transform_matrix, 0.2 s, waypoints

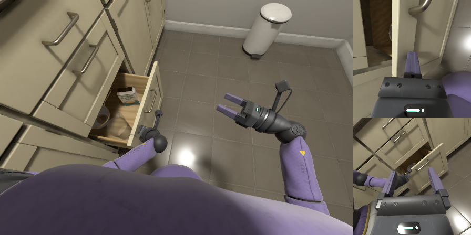R 379 -99 532, 39 92 -7, 83 -39 -41, 68. L 327 203 295, 45 63 -63, -1 -71 -71, 0. Camera 160 9 870, 39 7 -92, 18 -98 0
right matrix: 0.399 0.829 0.392 0.379 -0.101 -0.385 0.917 -0.099 0.912 -0.405 -0.070 0.532; gripper: 0.068
left matrix: 0.895 -0.006 0.447 0.327 -0.321 -0.705 0.632 0.203 0.311 -0.709 -0.633 0.295; gripper: 0.000

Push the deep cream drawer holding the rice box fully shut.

right matrix: 0.398 0.829 0.392 0.379 -0.100 -0.386 0.917 -0.098 0.912 -0.404 -0.071 0.532
left matrix: 0.916 0.017 0.401 0.327 -0.286 -0.674 0.681 0.246 0.283 -0.738 -0.613 0.294
